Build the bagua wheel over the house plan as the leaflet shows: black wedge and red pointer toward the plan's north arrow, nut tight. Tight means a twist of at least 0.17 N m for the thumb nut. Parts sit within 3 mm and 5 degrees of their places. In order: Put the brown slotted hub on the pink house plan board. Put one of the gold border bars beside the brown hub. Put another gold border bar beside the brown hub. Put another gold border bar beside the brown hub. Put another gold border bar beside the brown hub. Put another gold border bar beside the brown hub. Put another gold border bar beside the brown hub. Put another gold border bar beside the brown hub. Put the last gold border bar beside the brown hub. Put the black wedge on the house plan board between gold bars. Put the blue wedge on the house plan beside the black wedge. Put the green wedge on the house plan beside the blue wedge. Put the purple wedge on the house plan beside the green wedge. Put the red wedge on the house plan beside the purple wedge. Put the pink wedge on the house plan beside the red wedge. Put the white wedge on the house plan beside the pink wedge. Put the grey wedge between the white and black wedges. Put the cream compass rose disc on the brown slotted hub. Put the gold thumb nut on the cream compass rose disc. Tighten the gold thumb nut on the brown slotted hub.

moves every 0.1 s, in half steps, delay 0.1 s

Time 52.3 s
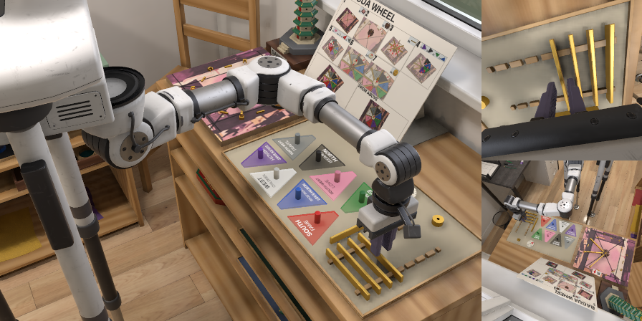C540 R559728443500600500413500451019e504669515

R500520500
R498510499
R500504500
hold
R500500500501500498481
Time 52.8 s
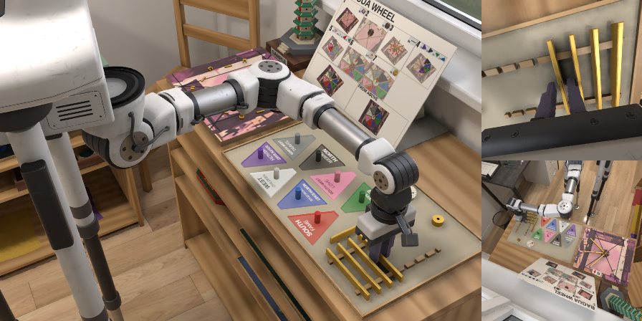C540 R559732443500600500413500451019e504671515

hold
hold
hold
hold
hold
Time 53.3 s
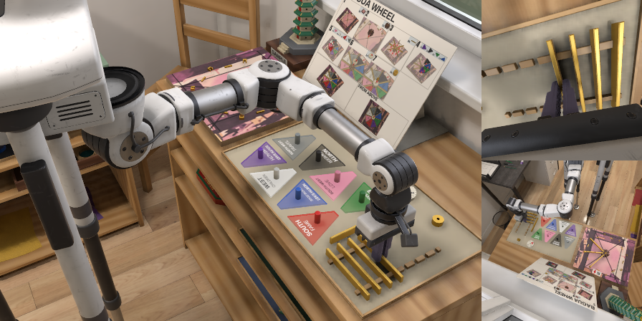C540 R559732443501600500413501451005e504671515

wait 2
R500476500
R498450503500498500500
R488430519500496500500
R477428540499492502500
R459444569499484502500
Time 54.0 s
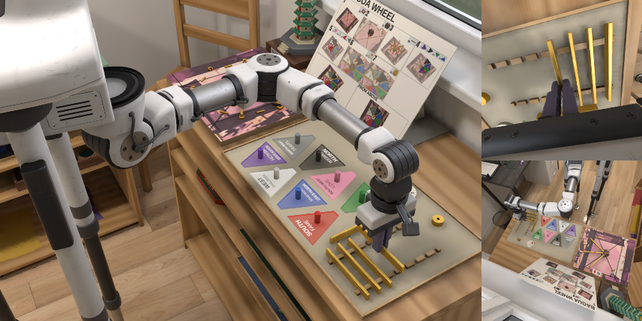C540 R558724444501600500414501450005e503666517

R445468594500474500500e427492575
R435486607500468500500e409502579
R433496610500464503500e402508574
R433496610500462500500
R431504609500460500500
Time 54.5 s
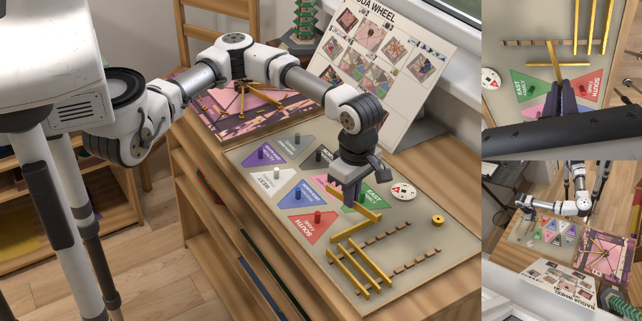C540 R544715468501600500428501431005e483663536

R433500610502458501500
R433500610500456503500
R433498610499454502500
R436500609500454500500
R434500608502454501500e385510515
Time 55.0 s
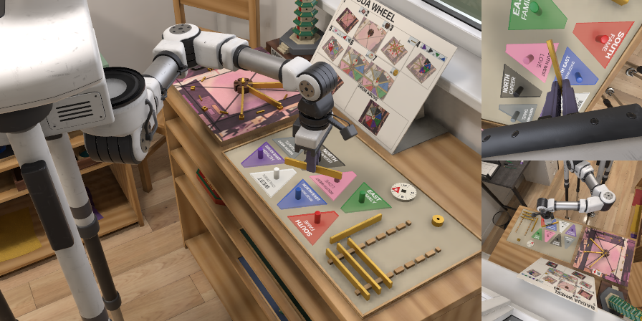C540 R527715497500600500460500408005e452664549

R433500610502452501500e390508506
R433500610500452500500
R433500610500452500500
R434500608500452500500
R434500608502454501500
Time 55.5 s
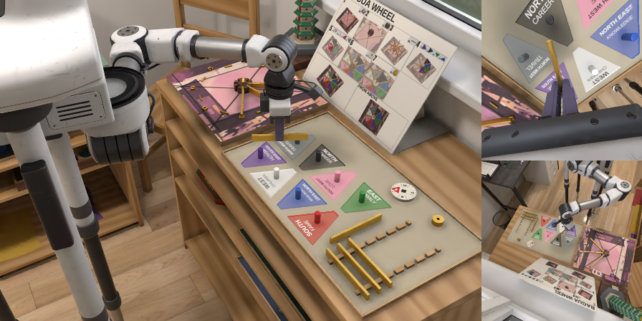C540 R510715527501600500502500400005e422665551

R433500610502456501500
R433500610500456500500e432504480
R434500608500458500500e442508480
R434500608500460503500
R433500610502464501500
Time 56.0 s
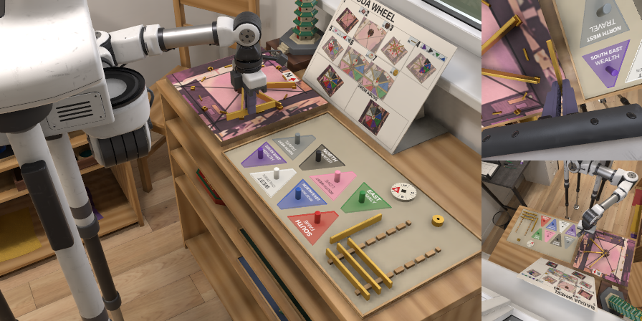C540 R492715556501600500542499409005e402666546

R434502608502466501500
R438506603500470500500
R445514591500476500500
R460526565502484501500
R477530536
